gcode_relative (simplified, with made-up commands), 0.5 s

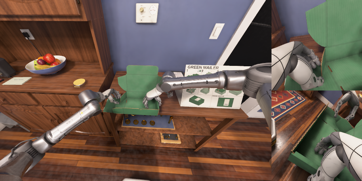R 613 -86 826, 0 -21 -98, 0 98 -21, 68, tips 11 7 134, 26 91 135, 7 92 135, -12 94 131. L 635 170 845, 13 -54 -83, -99 0 -15, 32, tips 15 -27 134, 25 -75 136, 7 -75 135, -12 -75 131. Base. Camera 161 7 1367, 75 5 -66, 7 -100 0

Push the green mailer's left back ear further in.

T1 G91 G1 X0.4 Y-0.1 Z-1.3 A-0.1 B0.0 C0.2 S70.2
T1 M100 (thumb) 0.2 1.3 -0.2
T1 M100 (index) -1.1 2.5 0.2
T1 M100 (middle) -0.5 1.9 0.0
T2 G91 G1 X-0.8 Y-58.6 Z-2.9 A-4.0 B-5.7 C-0.7 S31.5
